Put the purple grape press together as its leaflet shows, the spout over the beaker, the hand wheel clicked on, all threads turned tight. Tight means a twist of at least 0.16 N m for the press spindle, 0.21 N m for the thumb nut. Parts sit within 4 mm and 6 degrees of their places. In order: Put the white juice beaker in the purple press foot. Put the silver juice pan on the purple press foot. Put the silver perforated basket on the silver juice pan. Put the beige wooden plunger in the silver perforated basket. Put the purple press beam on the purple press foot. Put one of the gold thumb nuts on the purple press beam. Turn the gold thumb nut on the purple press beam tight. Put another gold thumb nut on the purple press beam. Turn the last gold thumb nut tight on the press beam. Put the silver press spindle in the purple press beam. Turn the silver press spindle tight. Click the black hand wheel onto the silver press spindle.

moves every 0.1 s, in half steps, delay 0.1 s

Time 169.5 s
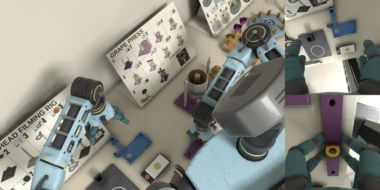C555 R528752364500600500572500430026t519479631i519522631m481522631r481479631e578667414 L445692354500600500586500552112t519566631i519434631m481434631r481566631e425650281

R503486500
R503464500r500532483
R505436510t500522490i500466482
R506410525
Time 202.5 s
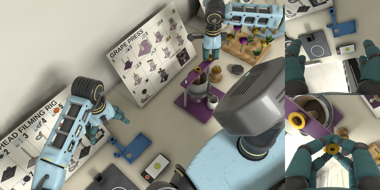C555 R543704433500600500515500599000t519494630i519505630m481506631r481495630e616654411 L446692354500600500586500552112t519566631i519434631m481434631r481566631e425650281

R501496499500648500500i500486493e499490499
R500496497500648500500
R500496497500648500500
R500496497500648500500
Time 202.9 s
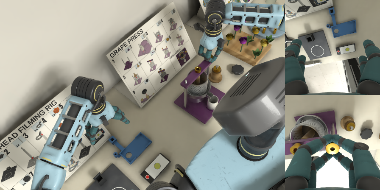C555 R543704433500600500585500553000t519494630i519506630m481506631r481495630e616653410 L445692354500600500586500552112t519566631i519434631m481434631r481566631e425650281

R500496497500648500500
R500496497501648499500e494490500
R500496497501648499500
R500496497501648499500
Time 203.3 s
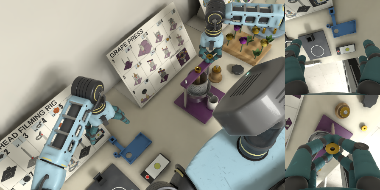C555 R543704433500600500596500471000t519494630i519506630m481506631r481495630e616653410 L446692354500600500586500552112t519566631i519434631m481434631r481566631e425650281

R500498497500648500500
R500496497500648500500e496488499
R501496499500648500500
R500496497500648500500
